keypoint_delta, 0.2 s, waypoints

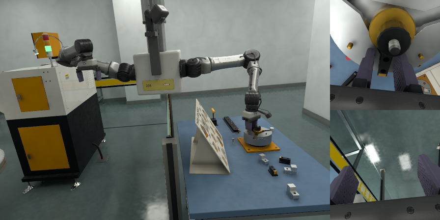R -429 165 1210, 0 100 0, -99 0 14, 94. L 465 530 1213, 0 100 0, -87 0 -50, 32. Base. Camera 628, -3 30 95, 100 9 0

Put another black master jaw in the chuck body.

R500500500 L500487501
